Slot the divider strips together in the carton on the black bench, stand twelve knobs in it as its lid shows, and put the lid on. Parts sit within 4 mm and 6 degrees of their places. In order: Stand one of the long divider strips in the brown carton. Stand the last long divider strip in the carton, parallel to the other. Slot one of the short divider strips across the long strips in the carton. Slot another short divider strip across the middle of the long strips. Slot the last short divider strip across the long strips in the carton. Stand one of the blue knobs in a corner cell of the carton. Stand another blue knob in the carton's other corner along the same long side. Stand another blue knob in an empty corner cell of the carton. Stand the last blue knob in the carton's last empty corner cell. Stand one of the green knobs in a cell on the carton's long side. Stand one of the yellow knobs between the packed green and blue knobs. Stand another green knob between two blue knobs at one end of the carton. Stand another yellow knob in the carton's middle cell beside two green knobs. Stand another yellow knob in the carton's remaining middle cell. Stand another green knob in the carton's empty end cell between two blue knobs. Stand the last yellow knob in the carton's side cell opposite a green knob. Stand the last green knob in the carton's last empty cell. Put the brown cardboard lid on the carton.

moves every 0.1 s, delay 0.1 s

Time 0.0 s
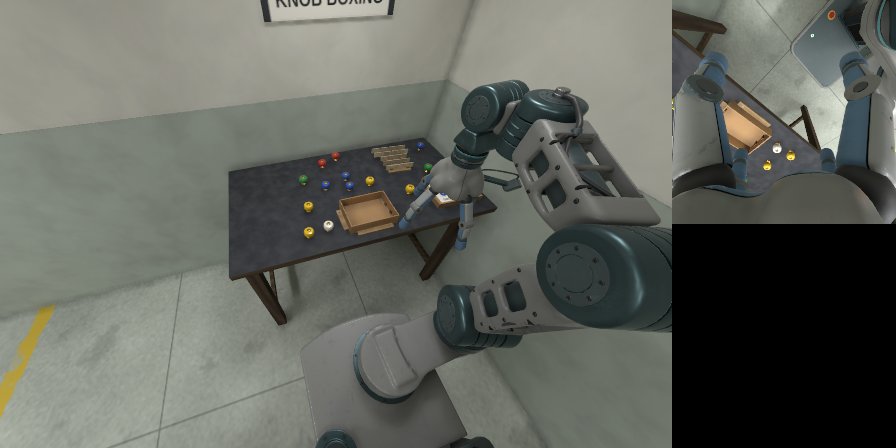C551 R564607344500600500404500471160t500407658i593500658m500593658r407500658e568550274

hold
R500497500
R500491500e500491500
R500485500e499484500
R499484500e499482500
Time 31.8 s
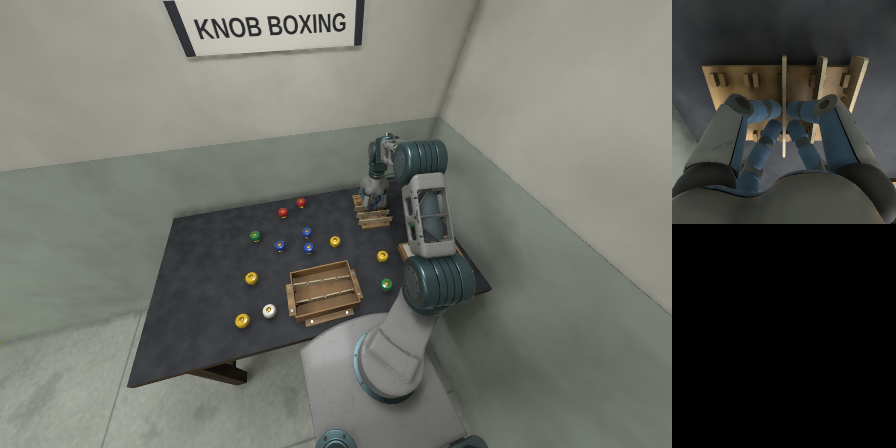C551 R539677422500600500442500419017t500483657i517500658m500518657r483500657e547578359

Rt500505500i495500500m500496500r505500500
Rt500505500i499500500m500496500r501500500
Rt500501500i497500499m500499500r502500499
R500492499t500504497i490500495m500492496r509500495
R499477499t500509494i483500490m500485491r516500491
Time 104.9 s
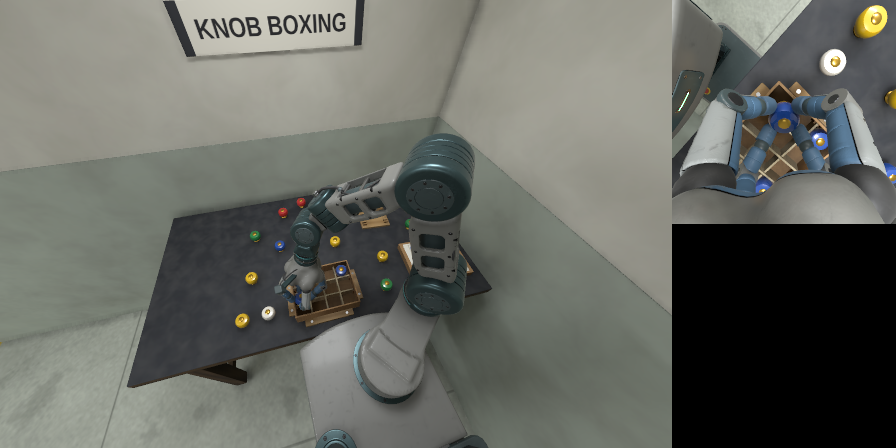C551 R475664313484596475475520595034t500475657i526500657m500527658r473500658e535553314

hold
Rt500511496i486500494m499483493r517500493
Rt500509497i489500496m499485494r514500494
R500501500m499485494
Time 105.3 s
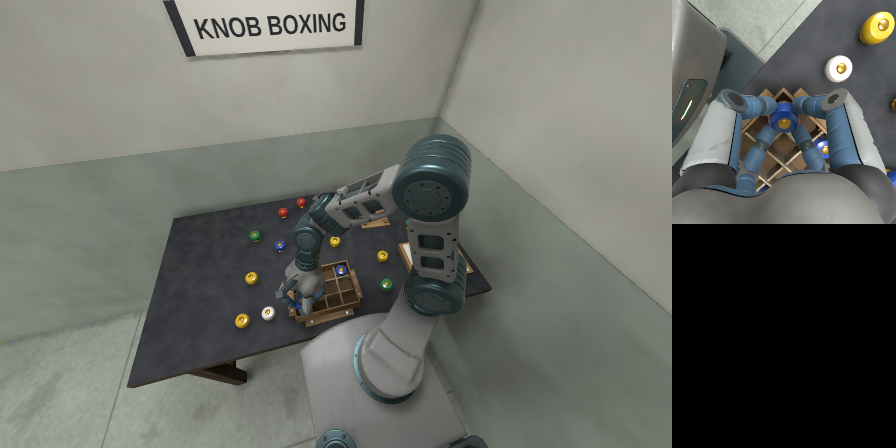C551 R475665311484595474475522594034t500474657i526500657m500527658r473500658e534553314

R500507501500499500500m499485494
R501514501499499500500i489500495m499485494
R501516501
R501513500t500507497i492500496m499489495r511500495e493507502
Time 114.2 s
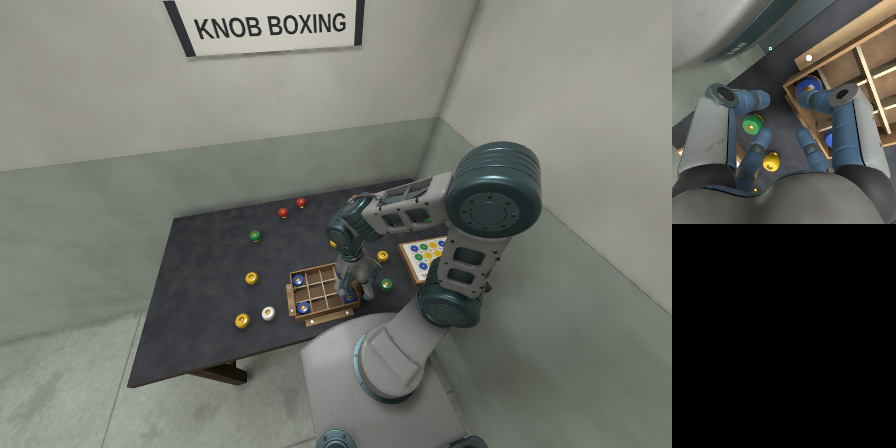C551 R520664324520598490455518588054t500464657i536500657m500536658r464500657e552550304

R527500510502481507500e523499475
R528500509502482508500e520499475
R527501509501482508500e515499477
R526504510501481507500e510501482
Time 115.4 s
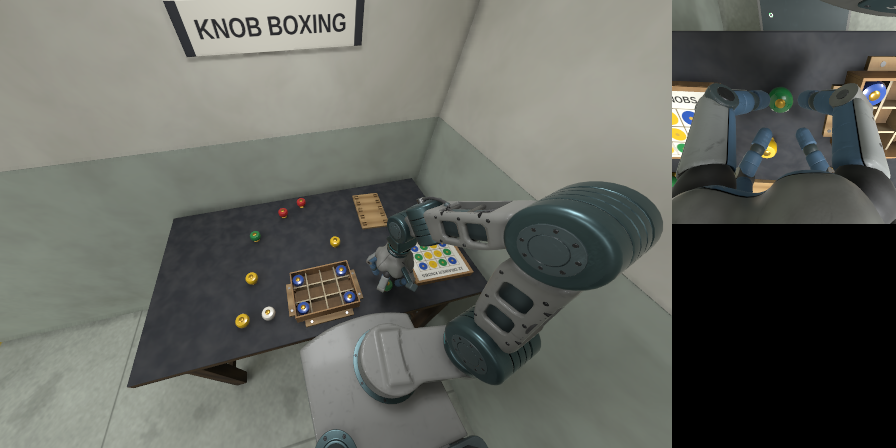C551 R541667332500600500414500552054t500464657i536500657m500536658r464500657e565551287

R505526497e490508514
R501519498t500506500i494500500m500494500r506500500e492506512
R500511500t500512500i488500500m500488500r512500500
R500505500t500512500i488500500m500488500r512500500
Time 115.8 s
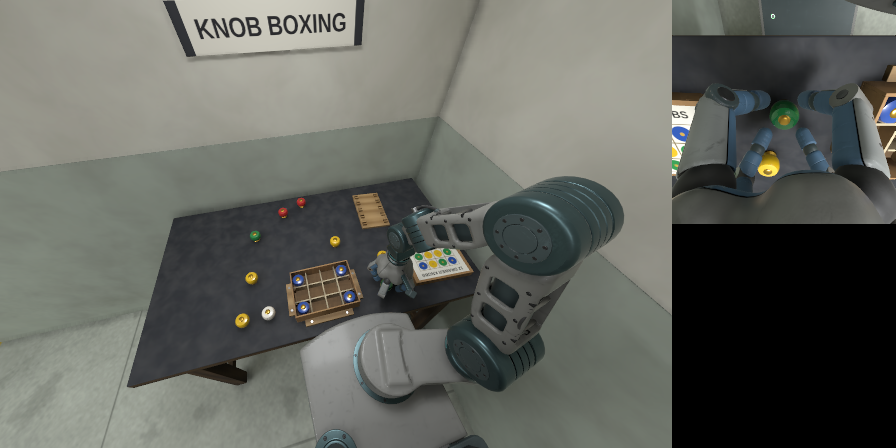C551 R543676331501600500414501552051t500465657i535500657m500535658r465500657e561553293

R500501500t500512500i488500500m500487500r512500500
Rt500502499i497500499m500496498r503500499
Rt500506496i491500495m500489494r510500495
Rt500511493i484500491m500482490r517500491
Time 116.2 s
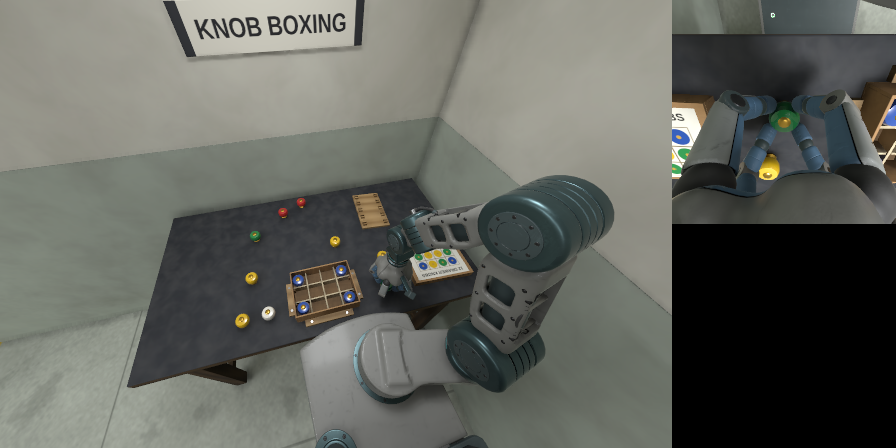C551 R543677331501600500414501552035t500474659i527500659m500528659r472500659e561553294

Rt500512494i482500491m500480490r519500490
R499492500m500481491r518500491
R498477500
R489464501502500500500
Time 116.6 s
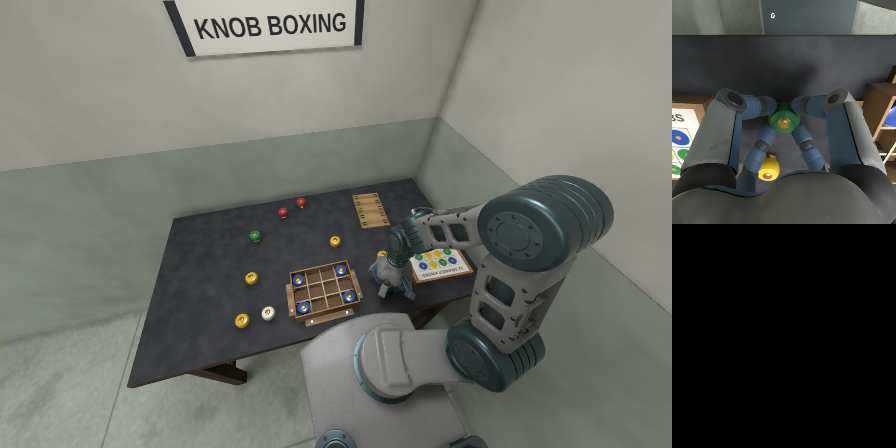C551 R543677331501600500414501552034t500474657i526500657m500527657r473500657e561553293

R475460502504500501500
R461467503506500502500
R451480504507500502500
R446492505507500502500
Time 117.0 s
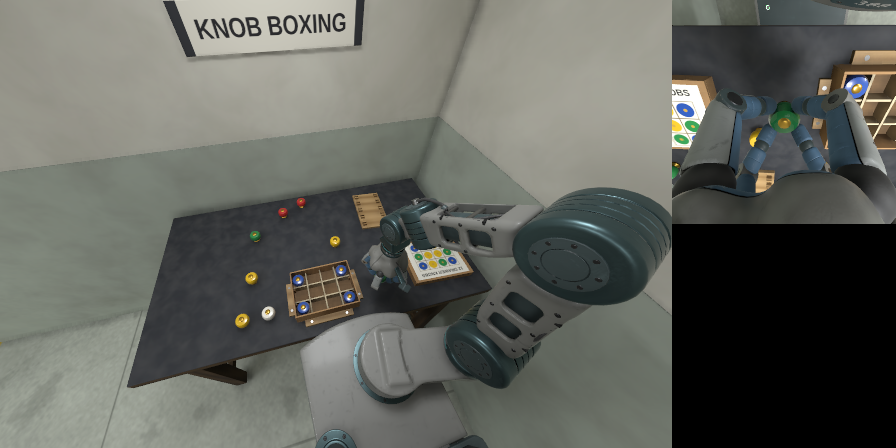C551 R533662332499600506415497552034t500474657i526500657m500527657r473500657e565550283

R443498505507500502500e482501525
R443500505507500502500e478501529
R443501505507500502500e473502531
R444502504508500502500e467502530
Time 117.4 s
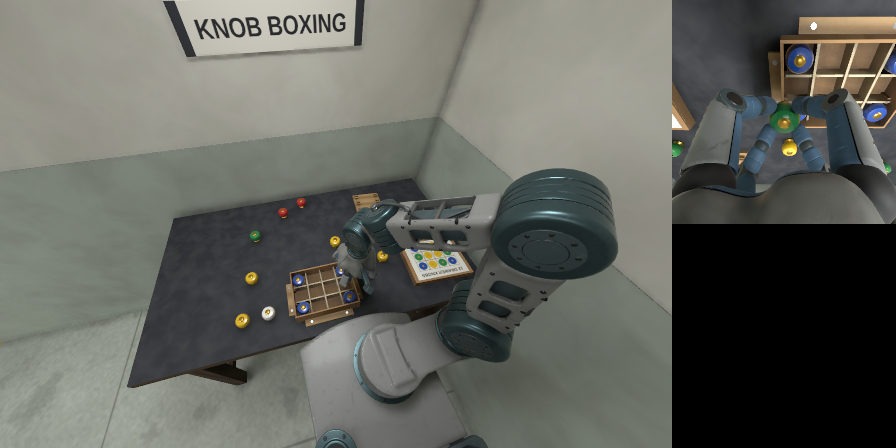C551 R510660334497599516415489551034t500474657i526500657m500527657r473500657e558550292

R444504505508500503500e460502528
R450508504507499503500e457503524
R460513503506499502500e459504517
R475513501504500501500e470505509
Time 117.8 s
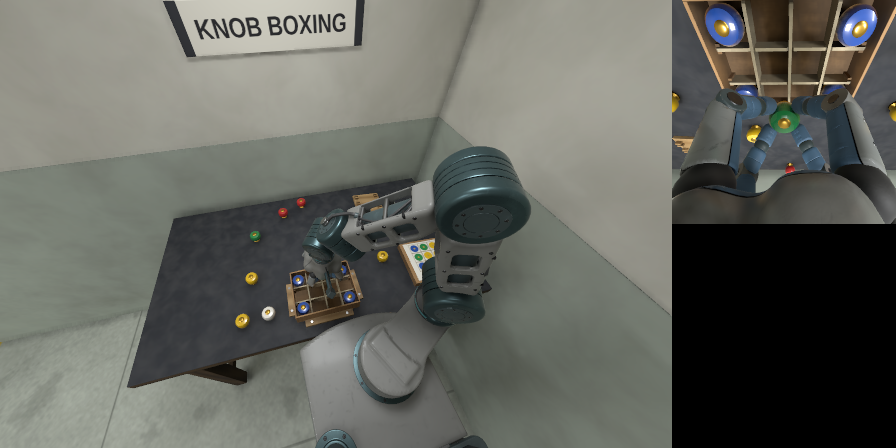C551 R487662337494596526415482550034t500474657i526500657m500527657r473500657e542552304

R490507500502500501500
hold
hold
hold
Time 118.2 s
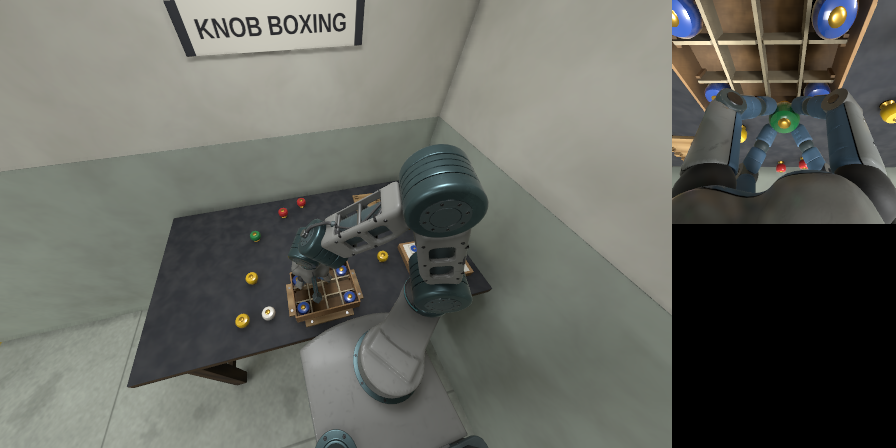C551 R481665337493595530415479549034t500474657i526500657m500527657r473500657e534553307

R501508500
R502515499500499500500
R502517499
R501513499t500508497i487500494m500485494r514500494
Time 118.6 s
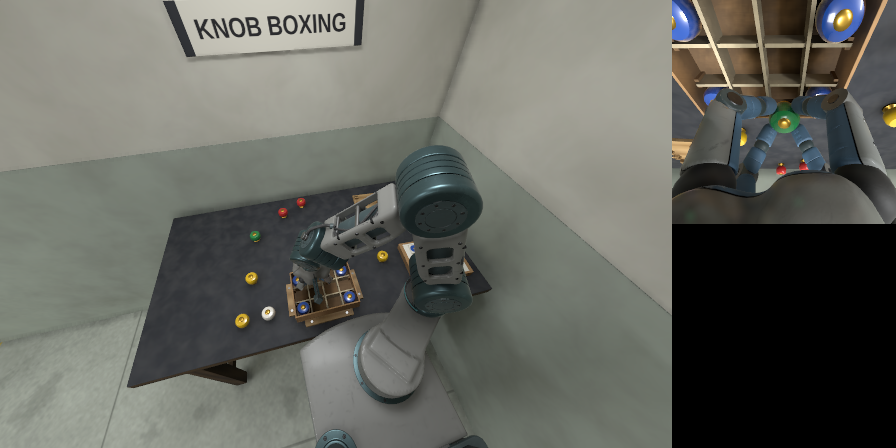C551 R481668337493595530415479548034t500474657i526500657m500527657r473500657e532554307

R500508500t500503499i495500498m500495498r505500498
R500504500t500499500i501500500m500501500r499500500
Rt500497500i503500500m500503500r497500500
R500500500t500495500i505500500m500505500r495500500
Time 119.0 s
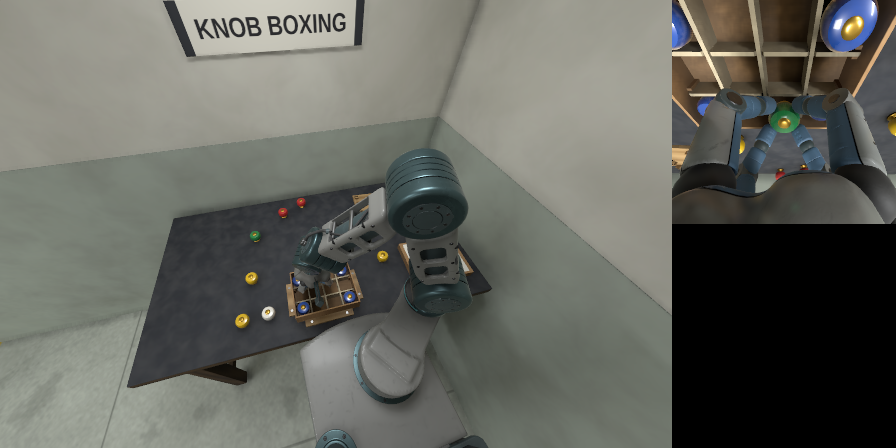C551 R481672337493595530415479548036t500473657i527500657m500528658r472500657e529555307

hold
Rm500502500
Rt500498500
R500496500t500495500i504500500m500504500r496500500
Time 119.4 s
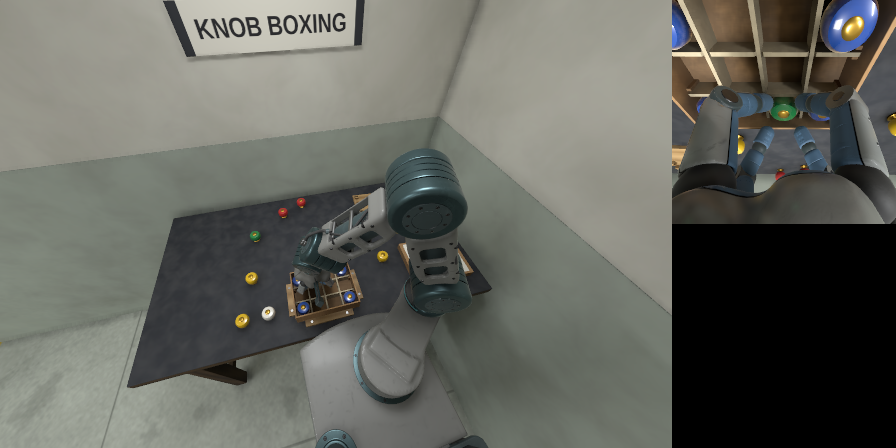C551 R481672337493595530415479548045t500468657i532500657m500533658r467500657e529555307

R500490500i504500500
R503484507499500500500
R507480518496500499500
R512482531494500498500i501500500
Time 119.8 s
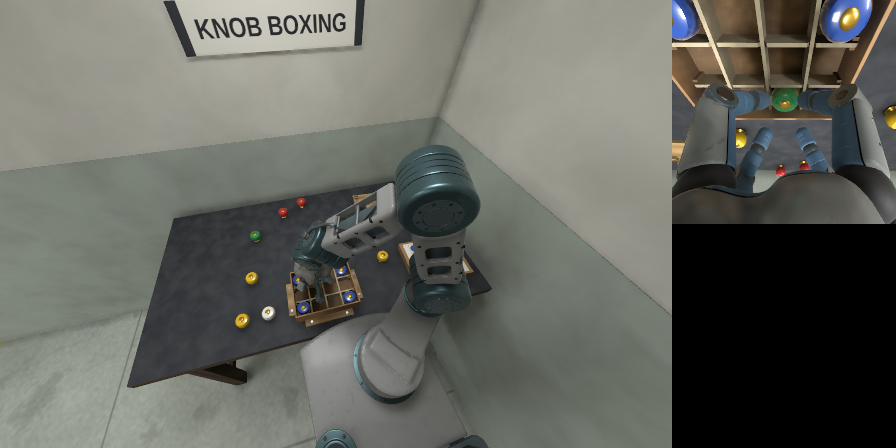C551 R482668339493596528415479548054t500464657i536500657m500536658r464500657e533553307

R515489540492500498500
R517495544490500498500
R518499546490500497500
R518501546491500497500
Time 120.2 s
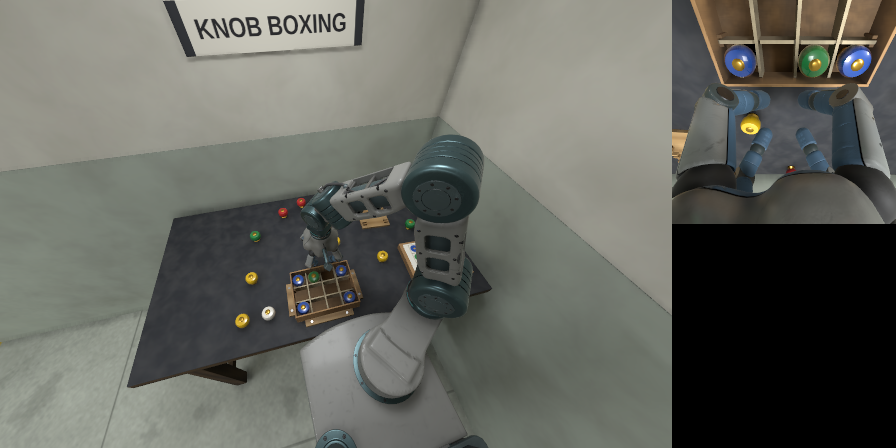C551 R488663355496599516414488550054t500464657i536500657m500537658r464500657e538553313

R517503545491500498500
R516505541491501498500
R513509532493501498500
R508509520496500499500
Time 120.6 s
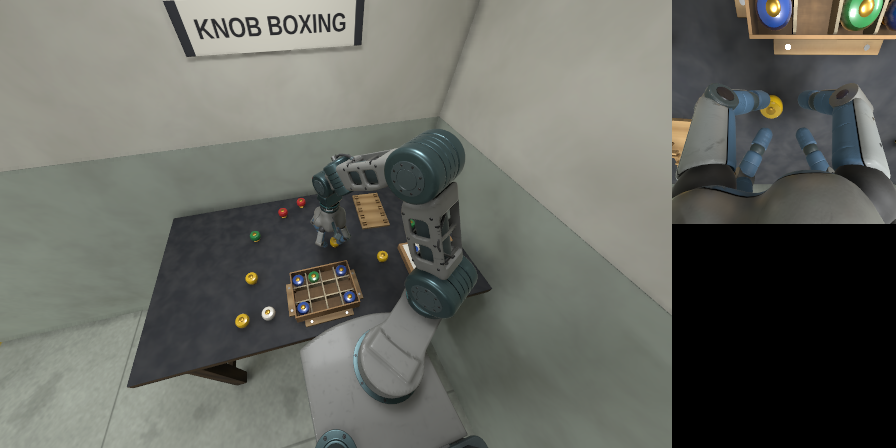C551 R496665372499600502414498552054t500464657i536500657m500537658r464500657e535557326

R503505508
R501501502500500500500
hold
hold
R504513499
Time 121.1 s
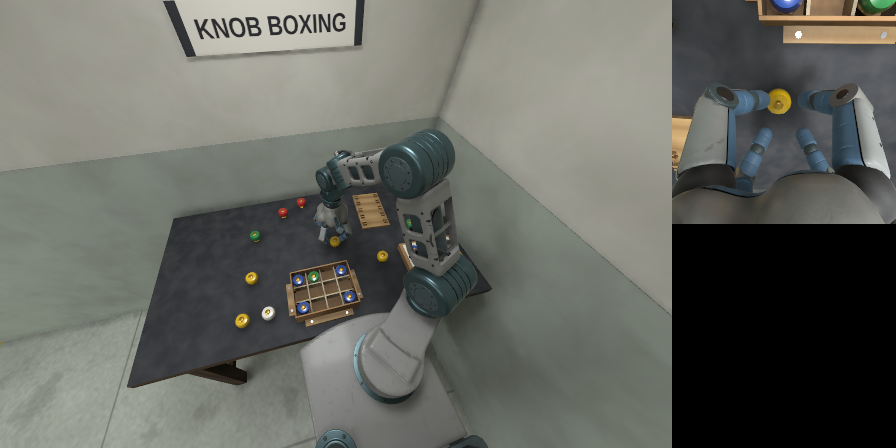C551 R497667376500600500414500551054t500464657i536500657m500537658r464500657e534559331

R508525499501501499500
R507526500
R503518500500500500500t500505500i494500500m500493500r506500500e497508506
R500510500t500511500i488500500m500487500r512500500e500508503
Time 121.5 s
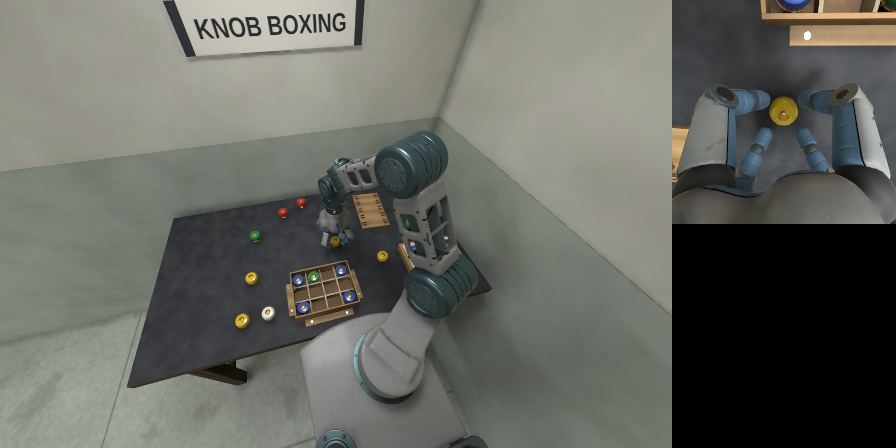C551 R499675376501600500415501552054t500464657i536500657m500537658r464500657e532561333

R500505500t500511500i488500500m500487500r512500500e500504501
Rt500512500i488500500m500487499r512500500
Rt500501499i497500499m500495498r503500499
Rt500505497i490500495m500488494r510500495
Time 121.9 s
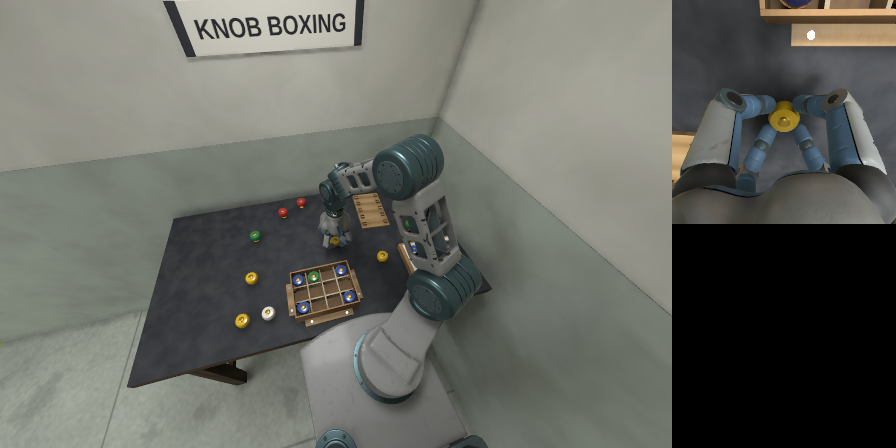C551 R499677376501600500414500552036t500473658i527500659m500528659r472500659e532563335

Rt500510494i483500491m500481490r517500491
Rt500512495i481500491m500480490r519500491
R500493499t500511495
R499479497
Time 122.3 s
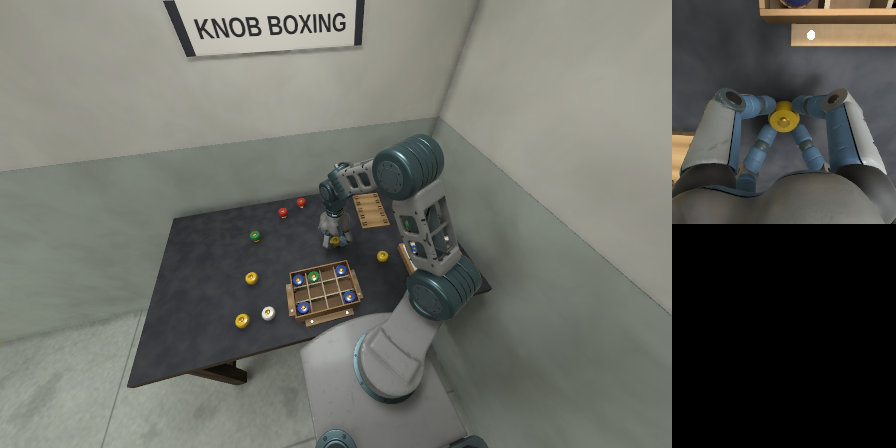C551 R499678376501600500414500552034t500473657i527500657m500527658r473500658e532563334

R498468489503500501500
R496463476507500502500
R494469463510500502500
R493481453511500502500
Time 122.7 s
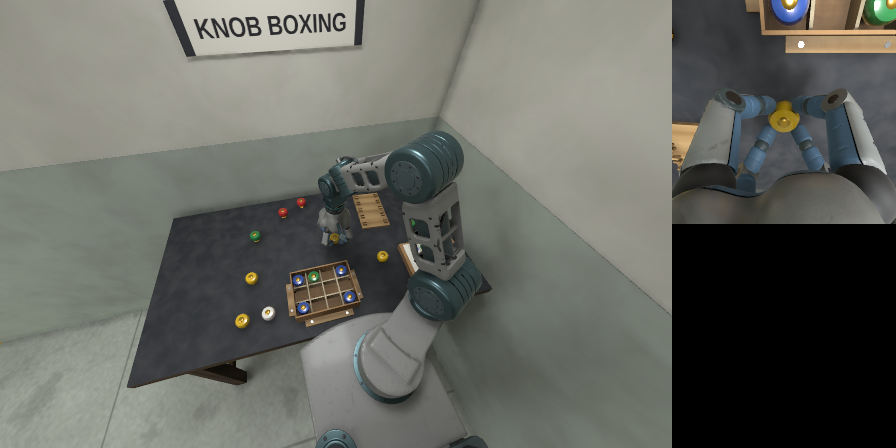C551 R499666371499600505414497552034t500473657i527500657m500527658r473500658e537557325

R492493449511500502500
R492499447511500503500
R492505452510500503500
R494510462508500502500
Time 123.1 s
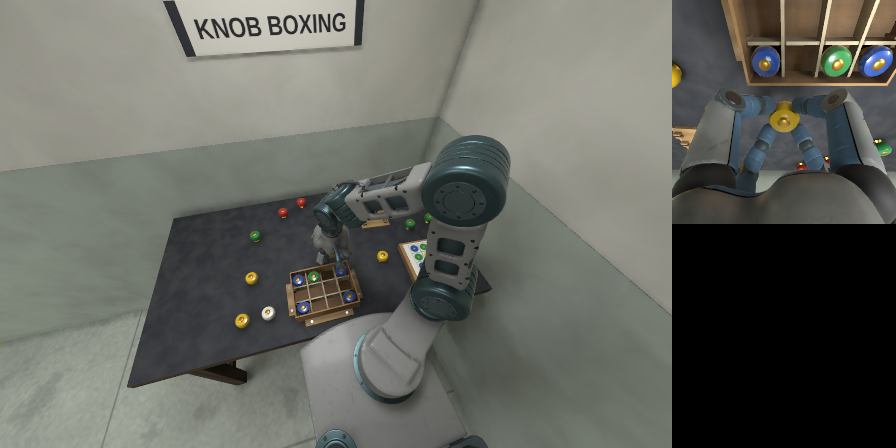C551 R495661351495597522415485550034t500473657i527500657m500527658r473500658e545551309

R495510476505499501500
R497505489
hold
hold
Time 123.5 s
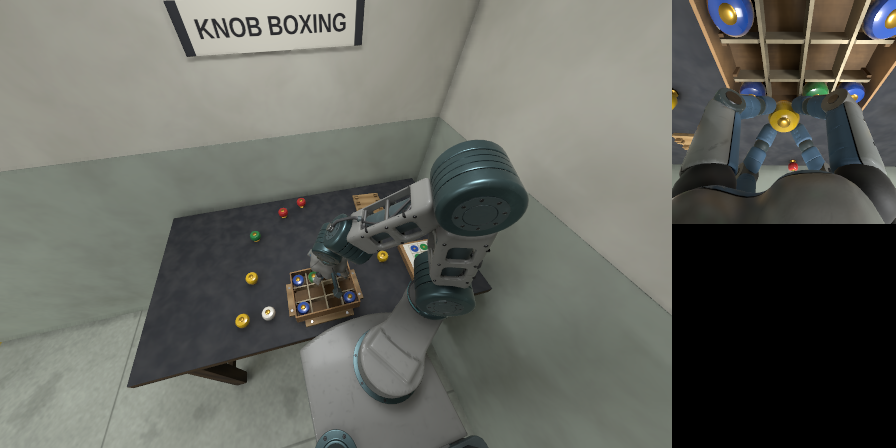C551 R493665340493595530415478548034t500473657i527500657m500527658r473500658e544551305

hold
R501509500
R501517500500501501500e487505499
R501518500
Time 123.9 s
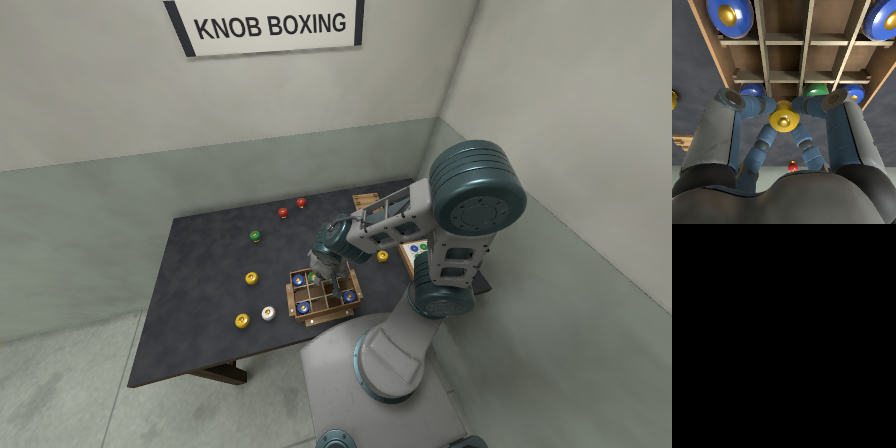C551 R493667340493595530415479548034t500473657i527500657m500527658r473500658e541552306

R501513499t500508497i486500494m500485494r514500494
R500508500t500503499i495500498m500495498r505500498
R499505500t500499500i501500500m500501500r499500500
Rt500497500i503500500m500503500r497500500
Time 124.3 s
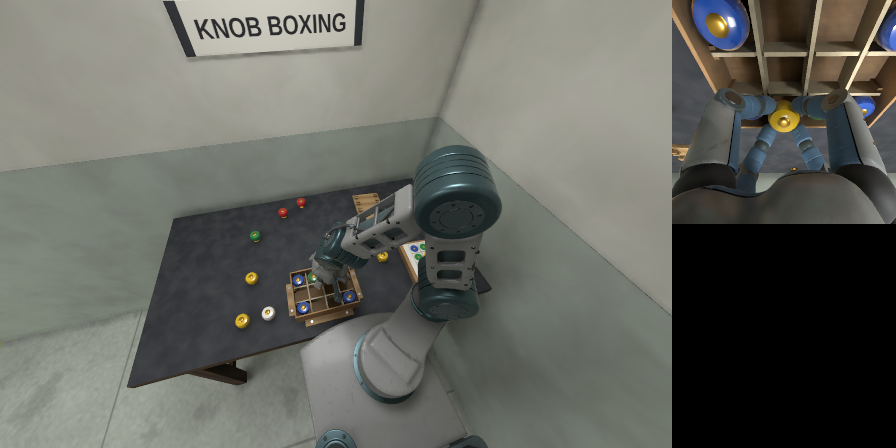C551 R494672340493595530415478549035t500473657i527500658m500527658r473500658e538553306

Rt500495500i504500500m500504500r496500500
hold
Rt500498500i503500500m500504500r497500500
hold
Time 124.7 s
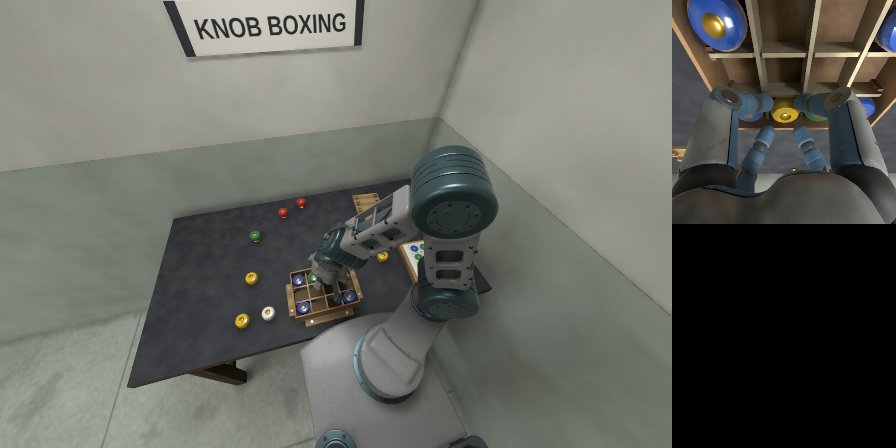C551 R493673340493595530415478549044t500468657i531500658m500531658r469500658e538553306

R500496500t500496501i505500500m500505500r495500500
R500490500
R493482504499500500500t500497500m500503499
R481476511498500499500
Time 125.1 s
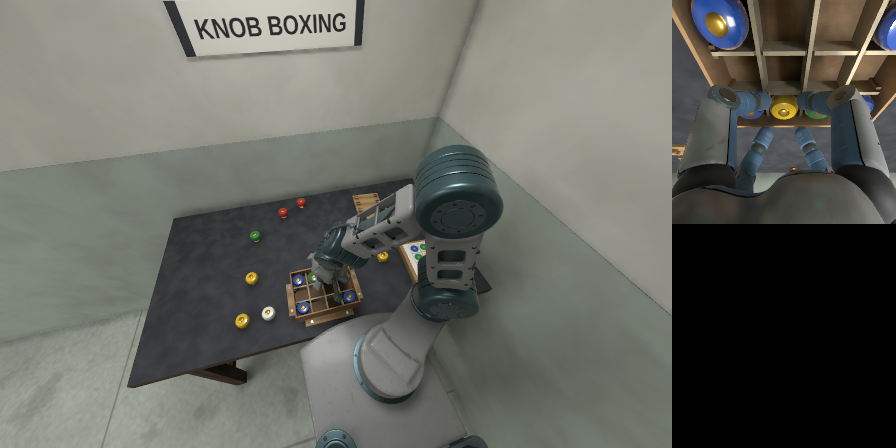C551 R493671340493595530415478549052t500465658i535500658m500536658r465500658e540552306

R467477520496500499500
R457486525495500498500
R452495529495500498500
R449499529495500499500
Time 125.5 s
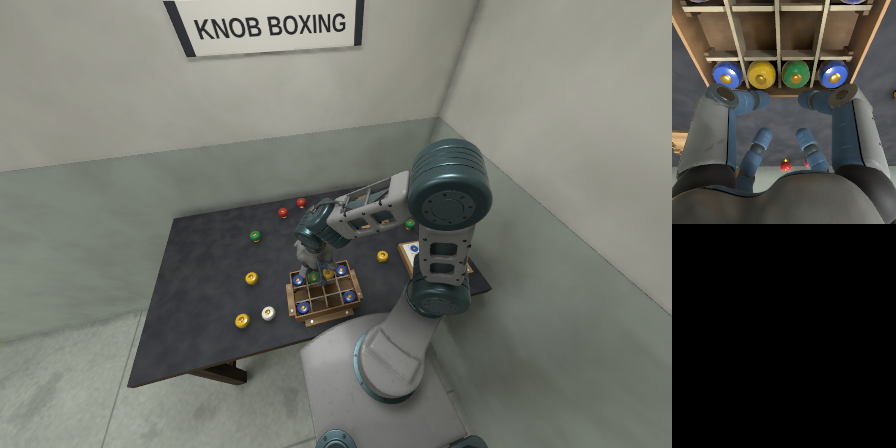C551 R481662347494597525415482550054t500464657i536500658m500537657r463500658e535553310

R450500529495500499500
R450500529495500499500
R450500530495500499500
R450500529495500500500
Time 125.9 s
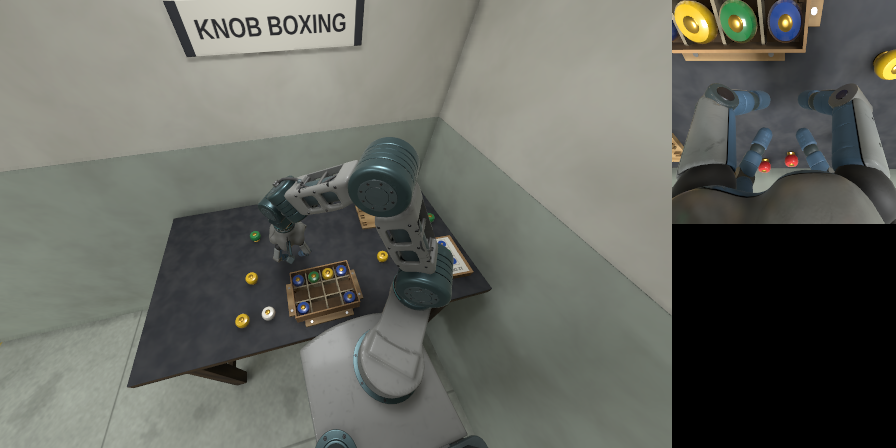C551 R460662359497599517415488551054t500464657i536500658m500537657r463500658e516559322

R450500529495500500500
R450500529495500499500
R450501530495500499500e454531527
R450503530495500500500
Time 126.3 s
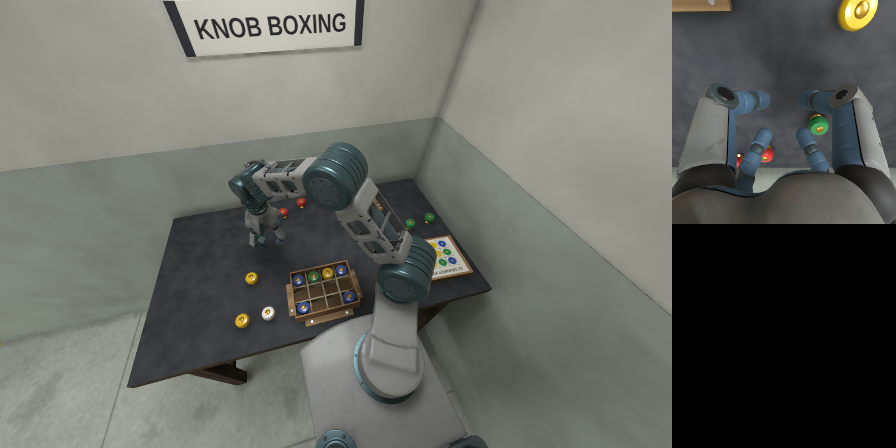C551 R439662371499600508415495552054t500464657i536500658m500537657r463500658e497568333

R456507526495500500500
R464513520496500500500
R477513513498500500500
R491507507
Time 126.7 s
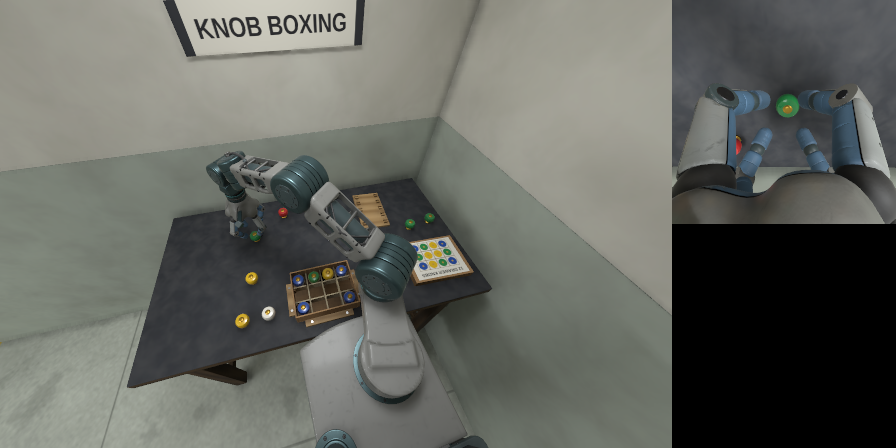C551 R421665381501600500415500552054t500464657i536500658m500537657r463500658e479582344

hold
hold
hold
R504512500
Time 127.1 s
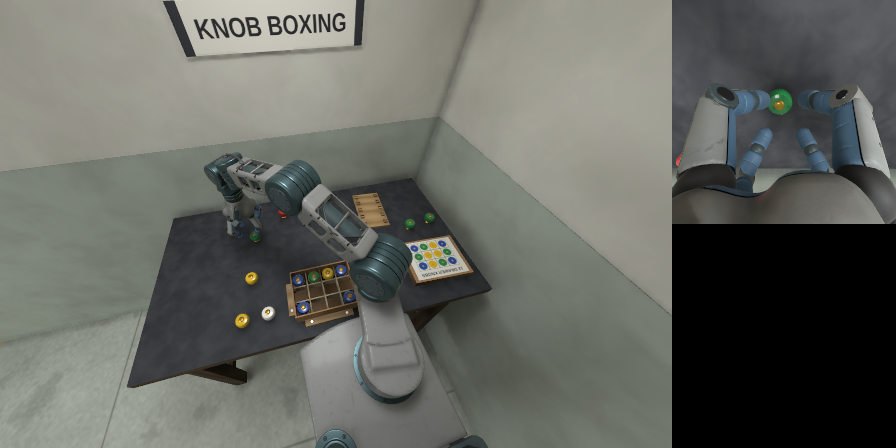C551 R418667383500600500414500552054t500464657i536500658m500537657r463500658e477585345

R508524499
R507526499
R502519499t500506500i493500499m500495500r507500499
R500511500t500512500i487500499m500489500r513500499
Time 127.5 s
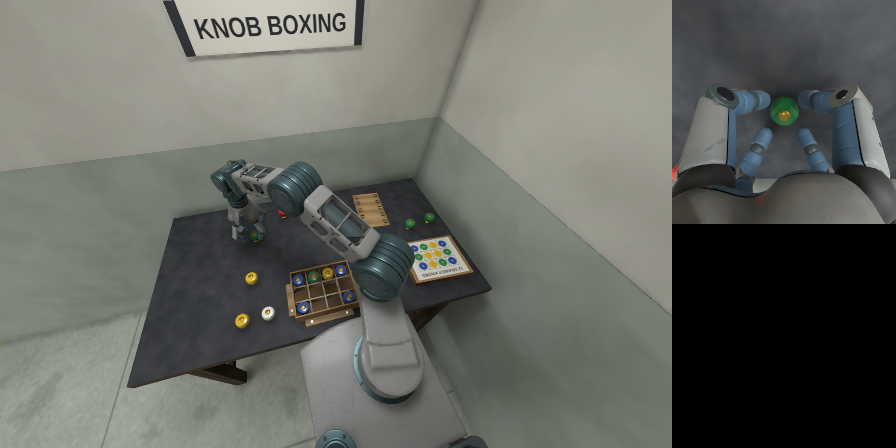C551 R420675383500600500415500552054t500464657i536500658m500537657r463500658e477586345

Rt500512500i487500500m500489500r513500500
Rt500512500i488500500m500488500r512500500
R500500500t500501499i497500499m500498499r503500499
Rt500505496i490500494m500490495r510500494
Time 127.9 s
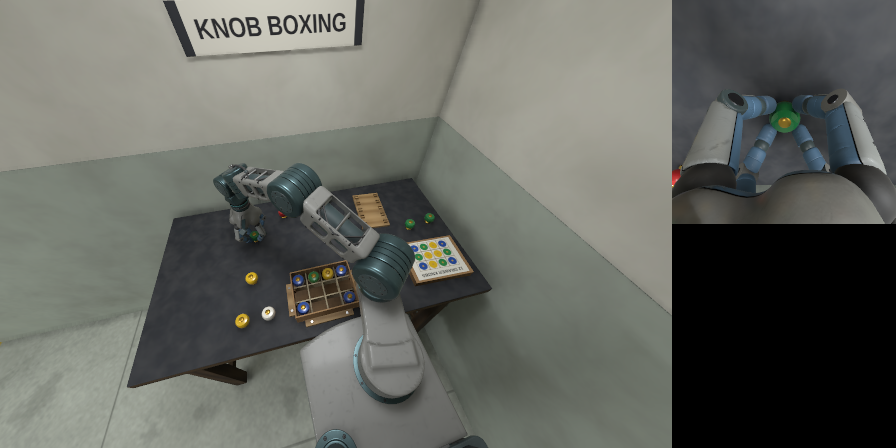C551 R420677383500600500415500552036t500474659i527500659m500529658r473500659e477587346

Rt500510494i483500491m500483492r517500491
Rt500512495i481500491m500482492r519500491
R501492499
R501478499
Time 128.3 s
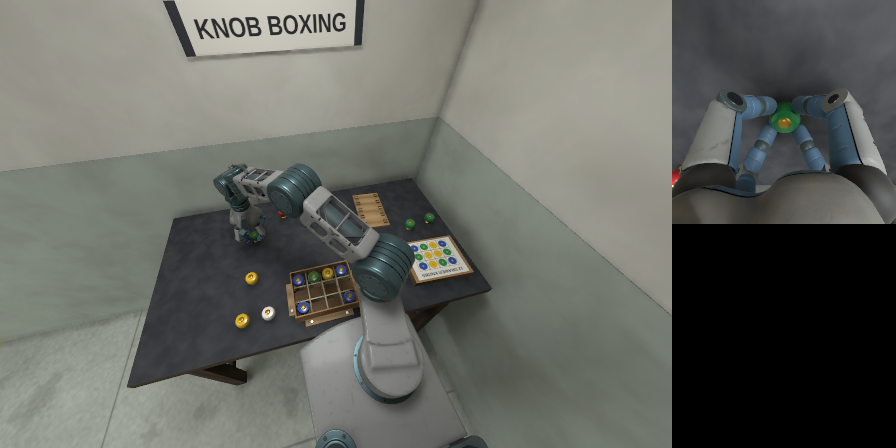C551 R420678383500600500415500552034t500475657i527500657m500528657r473500657e477587346

R506466493500500502500
R514460484499500503500e528475490
R524465475499500504500e538470485
R530477467499500505500
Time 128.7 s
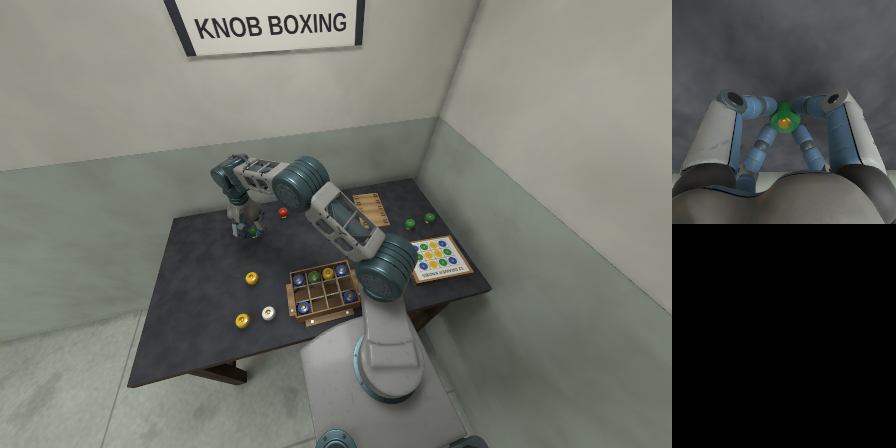C551 R423666379498600500415498552034t500475657i526500657m500528657r473500657e483580343

R533489461498499506500
R536495460497500505500
R537499460497500505500
R536500460498500505500
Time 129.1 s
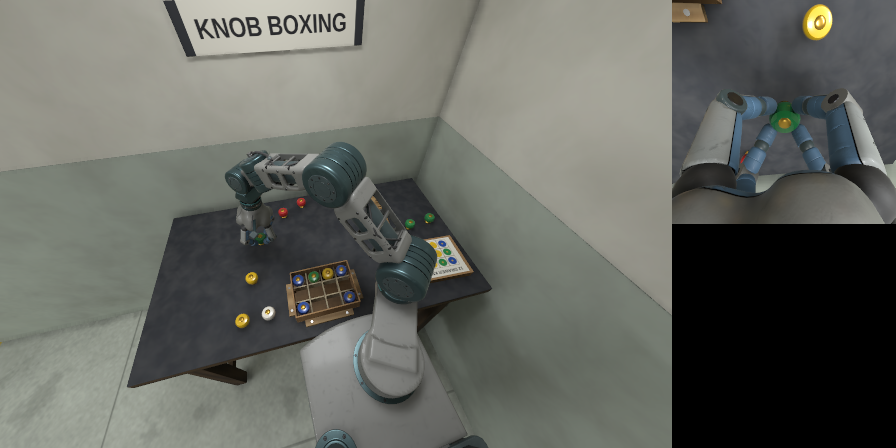C551 R436659365490599498415492552034t500475657i526500657m500528657r473500657e502567334

R536500460498500505500
R536500460498500505500
R536500460498499505500
R536500460498499505500
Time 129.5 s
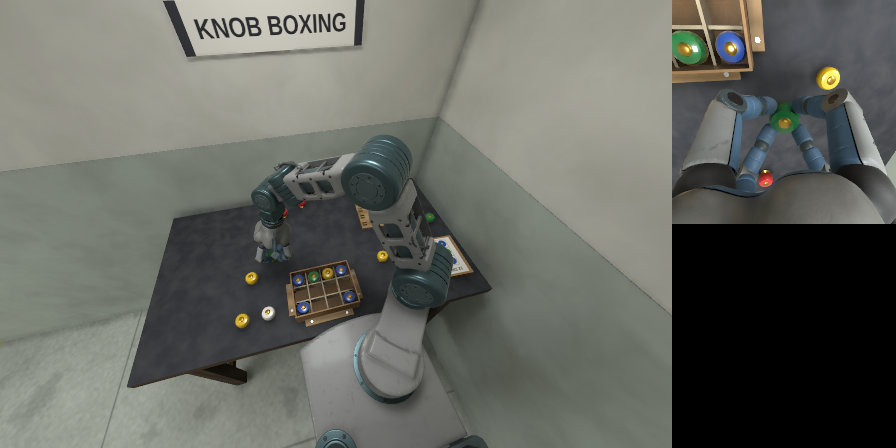C551 R451660347482598497416486552034t500475657i526500657m500528657r473500657e519559324

R536501460498500505500
R535504460497500505500
R531508465498500505500
R524514474498500504500e518499485
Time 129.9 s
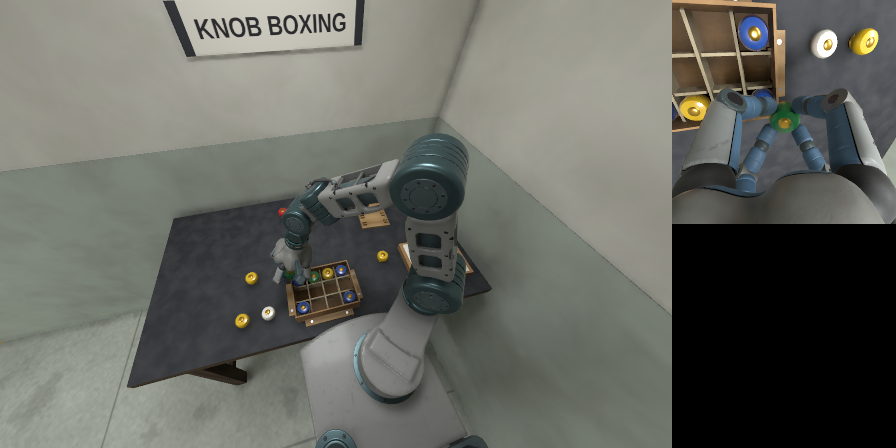C551 R466660330474596494417481552034t500475657i526500657m500528657r473500657e535553314

R515513484
R507507493499500501500
hold
hold
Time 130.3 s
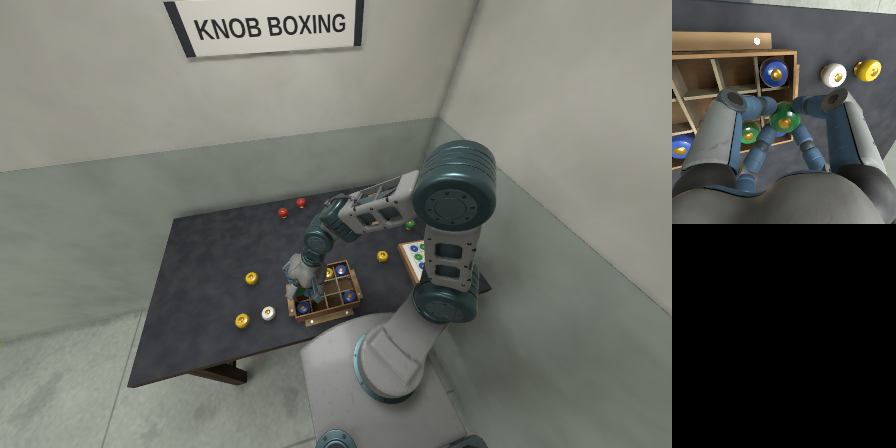C551 R473665323470595493418478553034t500475657i526500657m500528657r473500657e541553309

hold
R500509501500499499500
R500517501
R500518501499499499500
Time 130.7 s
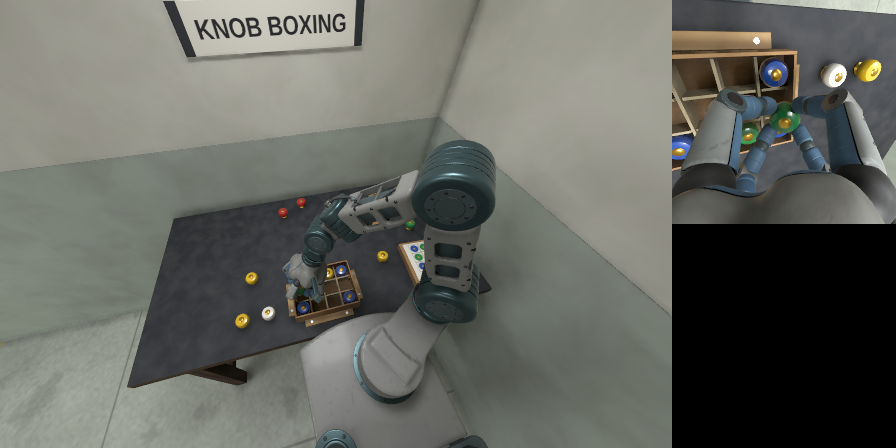C551 R473666323470595493418478552034t500475657i526500657m500528657r473500657e539553310

R500514500t500508497i486500494m500486494r514500494
R500508500t500503499i495500498m500495498r505500498
R500504500t500499500i501500500m500501500r499500500
R500501500t500497500i503500500m500503500r497500500
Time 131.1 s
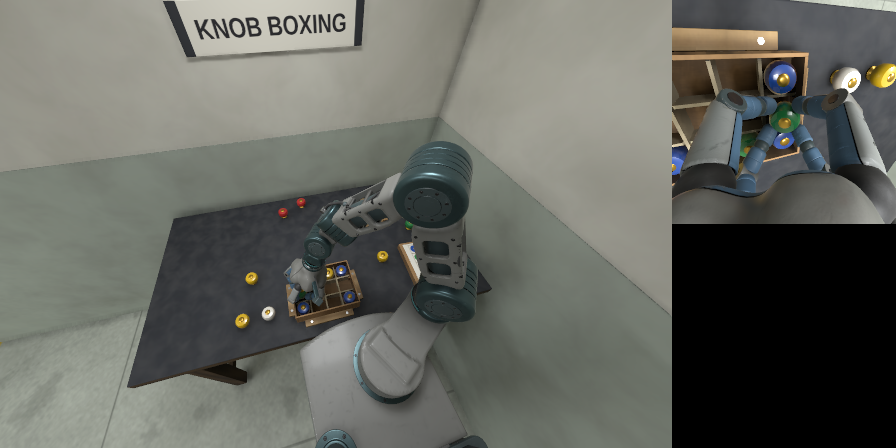C551 R473673323471595492417479552035t500474657i527500657m500528657r473500657e535555312

Rt500495500i505500500m500505500r495500500
Rt500494500i505500500m500505500r495500500
Rt500496500m500503500r497500500
hold
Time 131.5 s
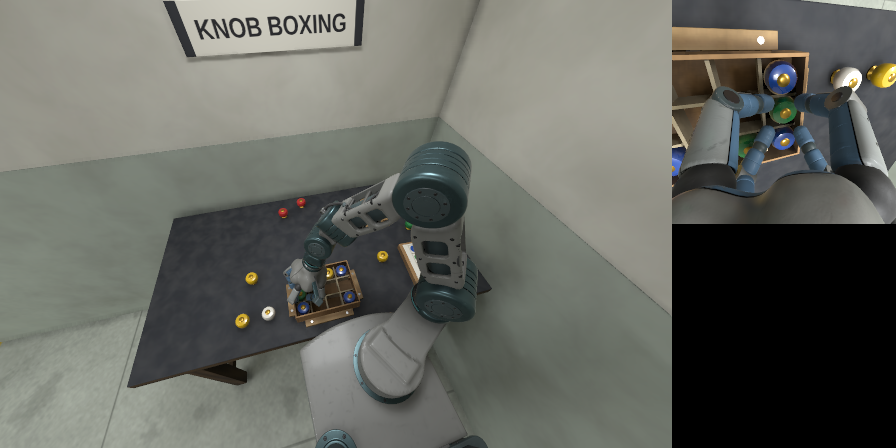C551 R473673323471595492417479552045t500469657i532500658m500533657r468500658e535555313

R500497500t500496500i504500500m500503500r496500500
R500490500
R506482503r497500500
R517476509501500498500
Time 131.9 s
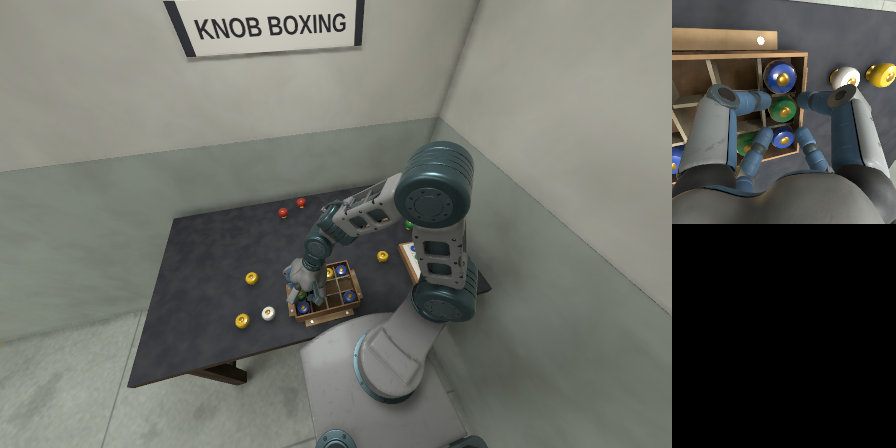C551 R473671323471595492417479552052t500464657i536500658m500536658r465500658e536554312

R529477516501500496500
R539485521501500495500
R544494524501500494500
R546498524502500494500
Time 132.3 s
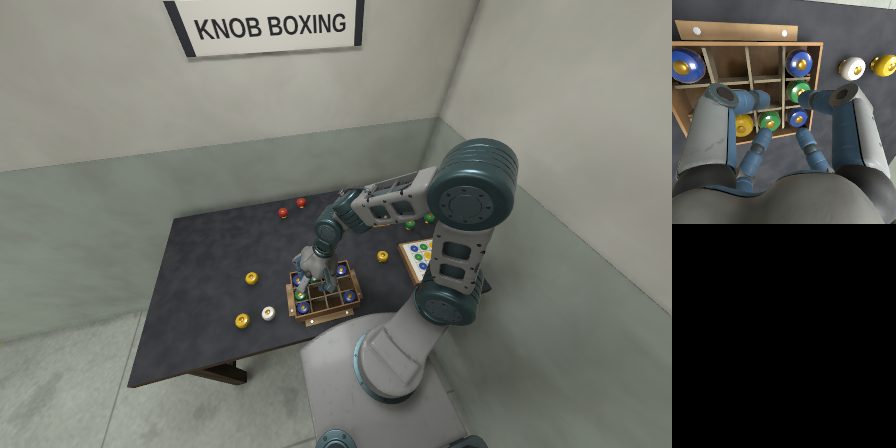C551 R484663329475597493416482552054t500464657i537500658m500537658r463500658e547551308

R547500524502500494500
R547500525502500494500
R546500525501500493500
R546500525501500493500
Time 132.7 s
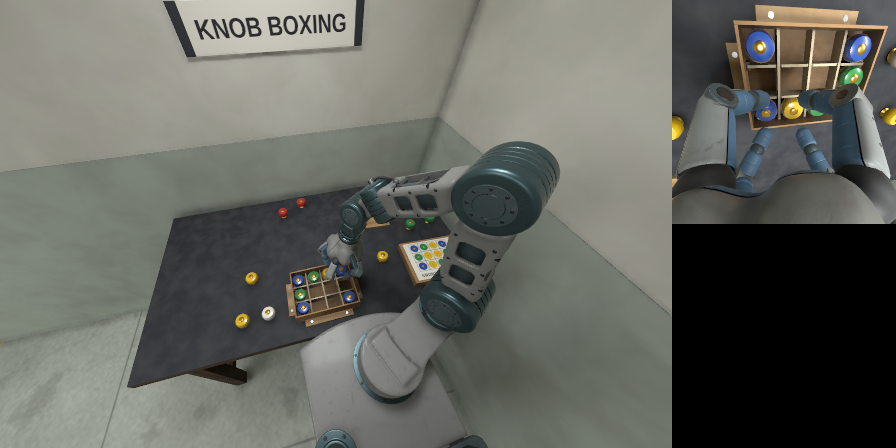C551 R504662339482598495415487551054t500464657i537500658m500537658r463500658e555550305

R546500525502500494500
R546500524502500494500
R546501524502501493500
R545504525502501493500
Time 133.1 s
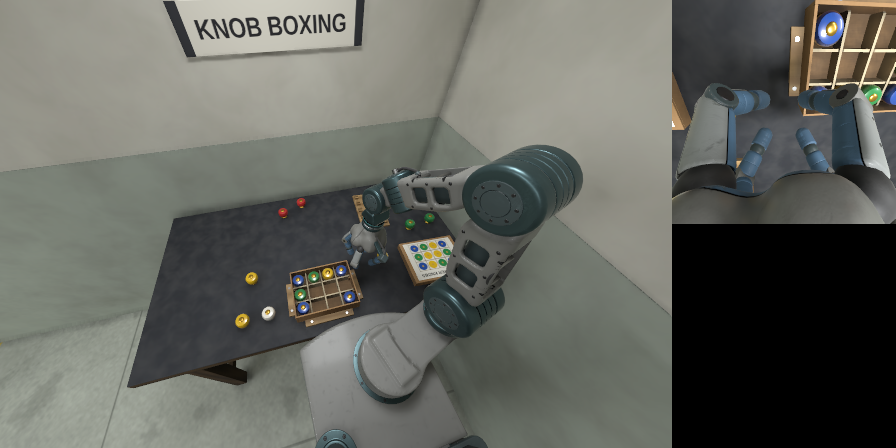C551 R523662349491600497414493551054t500464657i537500658m500537658r463500658e559551305

R540508522502500494500
R531513517502500495500
R519512511e500505510
R508507504501500498500e500505504
